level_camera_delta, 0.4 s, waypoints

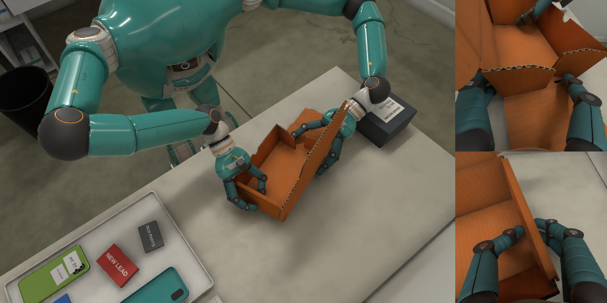R 29 755 300, 46 63 -63, -81 0 -59, 14, tips 0 -19 145, 12 11 145, -12 13 146. L 175 763 440, -72 48 -50, -56 1 83, 102, tips 0 61 149, 12 -64 150, -12 -52 148. Base. Camera 794, -4 86 51, 100 5 0

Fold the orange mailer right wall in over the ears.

R500501500500500500486t500523490i500484493m500478490 L500500500500500500505t500501498i500501498m500489499
